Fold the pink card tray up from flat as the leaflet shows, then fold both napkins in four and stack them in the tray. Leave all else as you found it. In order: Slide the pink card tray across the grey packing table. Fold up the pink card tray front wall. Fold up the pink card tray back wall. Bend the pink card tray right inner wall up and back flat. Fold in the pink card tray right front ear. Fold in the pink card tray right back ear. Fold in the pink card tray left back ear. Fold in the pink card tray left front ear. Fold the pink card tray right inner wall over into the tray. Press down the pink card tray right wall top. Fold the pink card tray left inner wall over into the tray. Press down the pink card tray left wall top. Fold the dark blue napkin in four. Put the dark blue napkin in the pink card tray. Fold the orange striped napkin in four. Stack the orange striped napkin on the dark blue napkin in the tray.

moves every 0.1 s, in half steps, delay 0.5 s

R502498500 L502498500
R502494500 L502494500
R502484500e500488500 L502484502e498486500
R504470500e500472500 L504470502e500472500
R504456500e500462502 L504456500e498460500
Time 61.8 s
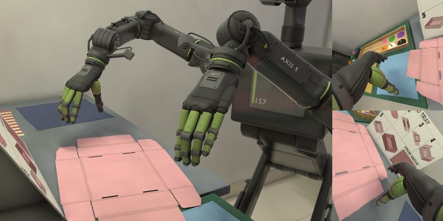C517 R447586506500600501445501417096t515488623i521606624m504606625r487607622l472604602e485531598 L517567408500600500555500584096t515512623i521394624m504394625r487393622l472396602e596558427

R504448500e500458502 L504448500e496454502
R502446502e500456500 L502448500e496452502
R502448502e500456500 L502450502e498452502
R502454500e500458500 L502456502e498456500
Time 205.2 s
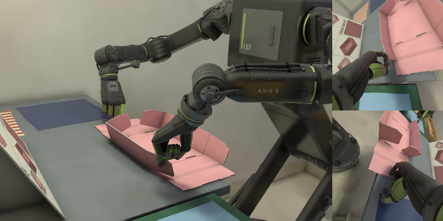C517 R462609559494599515537516408028t516517607i516577607m506544575r490540566l479539559e497559633 L511595441513599490579483442000t533422594i529391622m505460564r490463558l478462555e596539430

L497488528
L493488528
L489488528i501498499
L487490528
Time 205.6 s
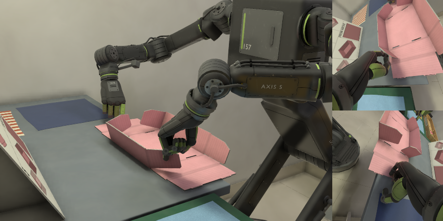C517 R463609559494599515536516408028t516517607i516577608m506544575r490540566l479539559e497559633 L514594447514599490579483442000t533422594i529391621m505460564r490463558l478462555e599538429

L487492524i500498500
L485494524
Ri498506503 L481494523
L479498521i500498499
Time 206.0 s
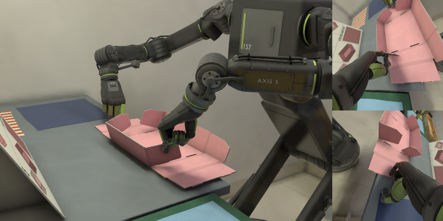C517 R463609559494599515536516408028t516517607i516577608m506544575r490540566l479539559e497559633 L513591452514599490579483442000t533422594i529391621m505460564r490463558l478462555e598538429

L479500521
L479500519e472498509
L476500517e472494509
L474502515i500499499
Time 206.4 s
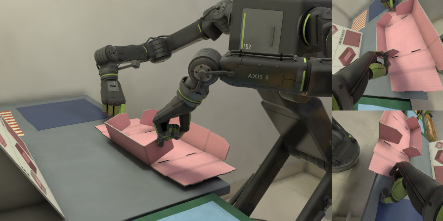C517 R463609559494599515536516408028t516517607i516577608m506544575r490540566l479539559e497559633 L510590458514599490579483441000t533422594i529390622m505460564r490463558l478462555e594538430

L472504511
L474508509
L474508507i500499500
L480506503
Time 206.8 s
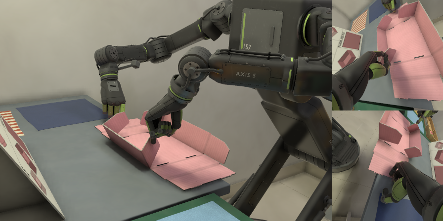C517 R463609559494599515536516408028t516517607i516577607m506544575r490540566l479539559e497559633 L505590462514599490579483441000t533422594i529389621m505460564r490463558l478462555e588538432

Ri498505504 L486504500
L494502500
Li500501500
Ri499506503
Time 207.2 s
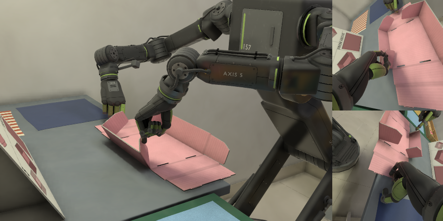C517 R463609559494599515537516408028t516517607i516577607m506544575r490540566l479539559e496559633 L499591465514599490579483441000t533422594i529390621m505460564r490463558l478462555e582538435

L500498500
hold
L502498500
L508494500
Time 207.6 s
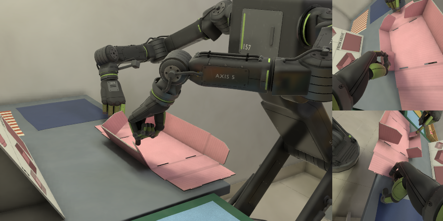C517 R463609558494599515537516408028t516517607i516576608m506544575r490540566l479539559e496559633 L496593465514599490579483441000t533422594i529389621m505460564r490463558l478462555e579539436

L516488500500498500500
L526482501500496500500
L534478501500496500500i499499500
L538474499500496500500
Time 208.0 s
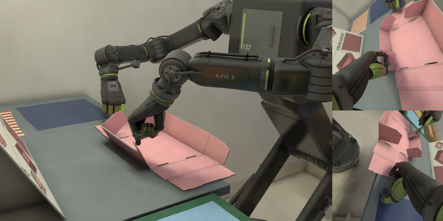C517 R463609558494599515536516408028t516517607i516576608m506544575r490540566l479539559e496559633 L496593465514599490579483441000t533422594i529390621m505460564r490463558l478462555e579539436

L540472497500496500500
L544466493
L548464491
Ri498505502 L556468494i501501500
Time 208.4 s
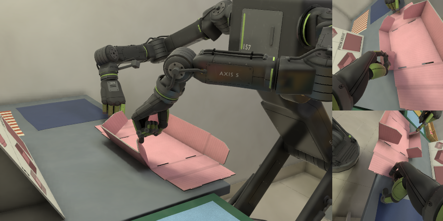C517 R463609558494599515537516408028t516517607i516576608m506544575r490540566l479539559e497559633 L499591465514599490580483442000t533422594i529390621m505460564r490463558l478462555e582538435

L564478500500500498500
Ri499505502 L574492508
L582502516e572490486
L587506517
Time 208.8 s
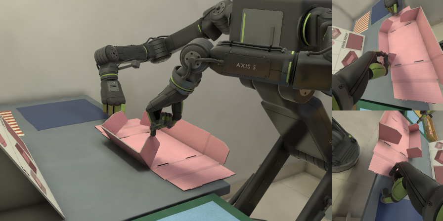C517 R463609558494599515536516408028t516517607i516576608m506544575r490540566l479539559e496559633 L507585464513599490581483444000t533422594i528390621m505460564r490463558l478462555e590535431

L586506515
L586506515
L587506517
L585506518
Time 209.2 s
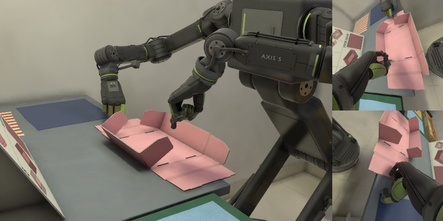C517 R463609558494599515536516408028t516517607i516577607m506544575r490540566l479539559e497559633 L521580464514599490581483445000t533422594i529391621m505460564r490463558l478462555e602533427

Ri498505503 L580514516
L566534512
L546554507
Ri499505503 L520554499
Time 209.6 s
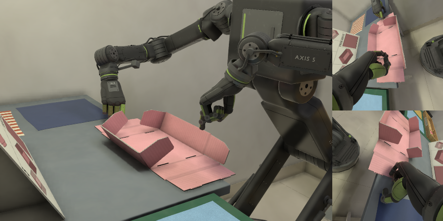C517 R463609558494599515536516408028t516517607i516577607m506544575r490540566l479539559e496560633 L540582468514599490581483445000t533422594i529391621m505460564r490463558l478462555e619532426

L500544496
L492532494
L492522496
Ri499504504 L496510498
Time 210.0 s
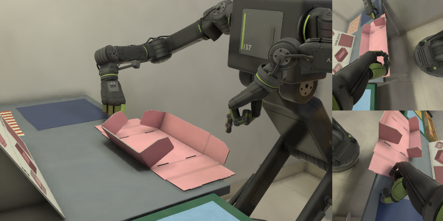C517 R463609559494599515536516408028t516517607i516577607m506544575r490540566l479539559e496560633 L557586471514598490581483445000t533422594i529391621m505460564r490463558l478462555e636530428

hold
hold
hold
Ri499505503 L494496498
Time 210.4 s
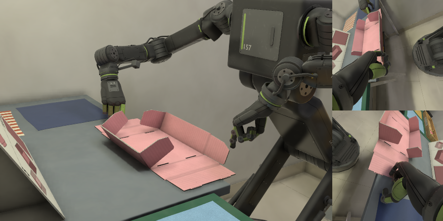C517 R463609558494599515536516408028t516517607i516577607m506544575r490540566l479539559e496560633 L559596471514598490581482444000t533422594i529391621m505460564r490463558l478462555e637532429

L488494494
L480494489
Ri499505502 L476494485
L474492485
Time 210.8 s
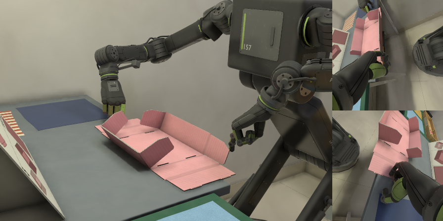C517 R463608558494599515536516408028t516517607i516576608m506544575r490540566l479539559e496559633 L558597470514598490581483444000t533422594i529391621m505460564r490463558l478462555e637533429

L474492485i499499500e480496495
L472494485
L472494487
Ri499505503 L472494491
